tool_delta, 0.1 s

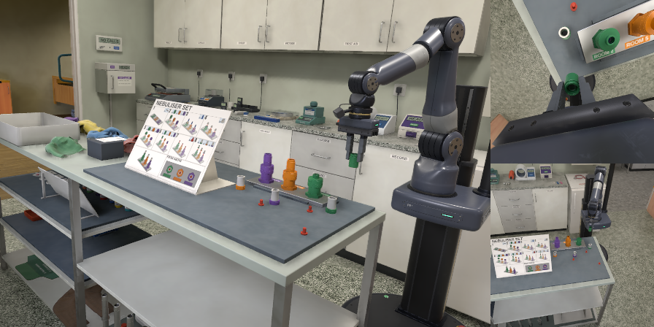R 352 247 1132, 1 100 0, -71 1 70, 27. Base. Camera 421, 1 25 97, 100 -6 0

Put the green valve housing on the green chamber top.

R521552510499501499490 B500500500
